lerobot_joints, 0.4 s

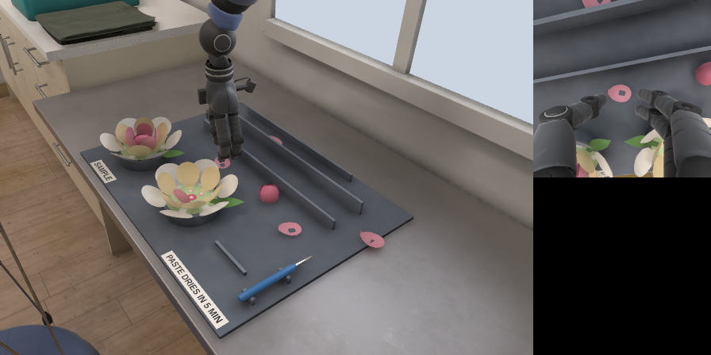R joints 79 54 -119 111 -55 -20 -93, 577 -352 65, 1 0 -100, -57 -82 -1, 48, tips 0 -36 177, 15 34 179, -15 34 179. Torso joints 922. Base. Camera -132 -900 634, 69 41 -60, 53 -85 3
{"j1.pos": 79.0, "j2.pos": 54.2, "j3.pos": -119.3, "j4.pos": 111.1, "j5.pos": -55.2, "j6.pos": -19.9, "j7.pos": -92.8, "grip.pos": 31, "thumb_x.pos": 0.0, "thumb_y.pos": -36.0, "thumb_z.pos": 176.6, "index_x.pos": 15.2, "index_y.pos": 34.4, "index_z.pos": 178.5, "middle_x.pos": -15.2, "middle_y.pos": 34.2, "middle_z.pos": 178.5, "t1.pos": 921.6, "forward.pos": 0.0, "left.pos": 0.0, "turn_left.pos": 0.0}

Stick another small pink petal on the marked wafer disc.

{"j1.pos": 78.4, "j2.pos": 54.2, "j3.pos": -119.4, "j4.pos": 110.3, "j5.pos": -54.7, "j6.pos": -19.7, "j7.pos": -93.7, "grip.pos": 31, "thumb_x.pos": 0.0, "thumb_y.pos": -35.7, "thumb_z.pos": 176.6, "index_x.pos": 15.2, "index_y.pos": 34.5, "index_z.pos": 178.5, "middle_x.pos": -15.2, "middle_y.pos": 34.1, "middle_z.pos": 178.4, "t1.pos": 921.6, "forward.pos": 0.0, "left.pos": 0.0, "turn_left.pos": 0.0}
